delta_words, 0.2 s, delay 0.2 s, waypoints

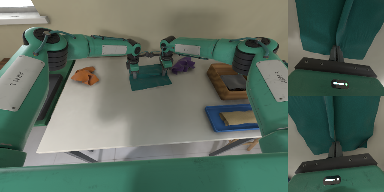R 131 559 613, -1 100 -1, -18 0 98, 3. L -61 559 584, 0 100 1, 19 1 -98, 2. Head -3 53. Camera 572, 0 80 60, 100 0 0

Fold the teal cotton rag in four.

R left 1 up 35 ccw 1 open 1 L left 1 up 38 away 1 tipaway 0 open 1
